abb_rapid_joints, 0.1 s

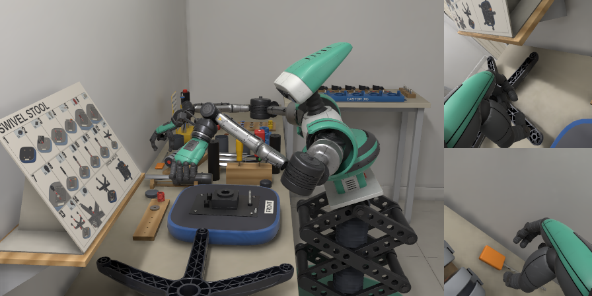R joints 105 44 -81 65 63 -55 25, 779 -314 91, 10 -8 -99, 99 1 10, 52, tips 15 13 124, 23 80 125, 6 80 125, -10 41 66, -21 39 60. L joints 124 76 -80 110 62 -107 85, 545 415 233, 7 -2 -100, -50 -86 -2, 11, tips 18 -29 106, 17 -65 108, 7 -43 74, -10 -40 66, -21 -39 59. Torso joints 92. Base. Camera 292 1680 777, 10 -94 -32, -99 -10 -2
T_ROB_R: MoveAbsJ [104.9,44.0,-80.7,65.1,63.2,-55.0,24.7], vmax, fine, tool0;
T_ROB_R: g_MoveTo 51.8;
T_ROB_R: Set_thumb [15.2,13.3,124.3];
T_ROB_R: Set_index [23.5,80.0,125.1];
T_ROB_R: Set_middle [6.1,80.2,125.0];
T_ROB_R: Set_ring [-10.1,40.6,66.1];
T_ROB_R: Set_little [-21.5,39.2,59.8];
T_ROB_L: MoveAbsJ [124.2,75.6,-80.2,110.3,61.5,-107.1,84.7], vmax, fine, tool0;
T_ROB_L: g_MoveTo 10.6;
T_ROB_L: Set_thumb [17.5,-28.7,106.3];
T_ROB_L: Set_index [17.4,-65.5,107.8];
T_ROB_L: Set_middle [6.6,-43.2,74.3];
T_ROB_L: Set_ring [-9.7,-40.1,66.1];
T_ROB_L: Set_little [-21.5,-39.3,59.2];
Set_torso [92.2];
Set_base [0.0,0.0,0.0];

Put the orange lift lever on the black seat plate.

T_ROB_R: MoveAbsJ [103.4,40.9,-80.9,58.6,70.6,-53.8,18.2], vmax, fine, tool0;
T_ROB_R: g_MoveTo 52.1;
T_ROB_R: Set_thumb [15.4,13.2,124.1];
T_ROB_R: Set_index [24.0,80.4,124.8];
T_ROB_R: Set_middle [6.1,80.3,125.0];
T_ROB_R: Set_ring [-10.2,40.5,65.3];
T_ROB_R: Set_little [-21.2,39.2,59.9];
T_ROB_L: MoveAbsJ [124.1,75.7,-80.3,110.4,61.5,-107.1,84.8], vmax, fine, tool0;
T_ROB_L: g_MoveTo 10.5;
T_ROB_L: Set_thumb [17.6,-29.4,106.8];
T_ROB_L: Set_index [17.1,-65.5,107.7];
T_ROB_L: Set_middle [6.1,-43.2,73.7];
T_ROB_L: Set_ring [-9.6,-40.1,65.8];
T_ROB_L: Set_little [-21.3,-39.3,59.2];
